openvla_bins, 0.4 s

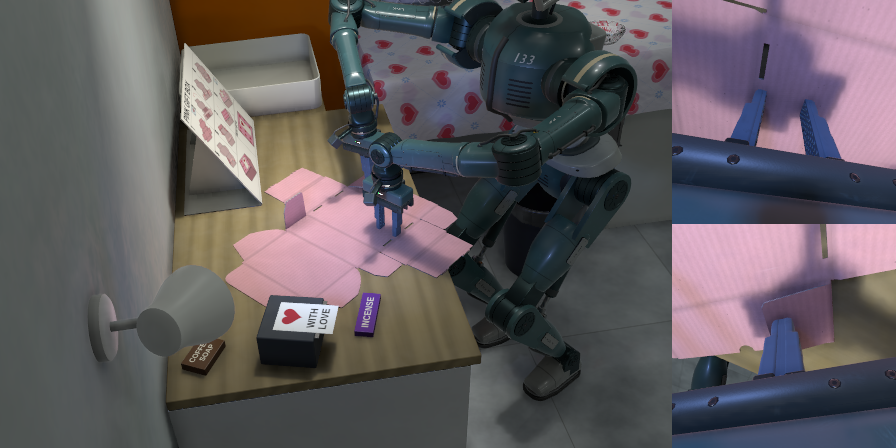R 84 -118 1910, 15 83 54, -74 -27 62, 0. L 121 6 1778, 6 79 61, -74 -37 56, 37. Base. Camera 1102, -7 -79 -60

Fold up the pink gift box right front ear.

131 137 132 128 128 128 0 128 128 128 128 128 128 84 128 128 128
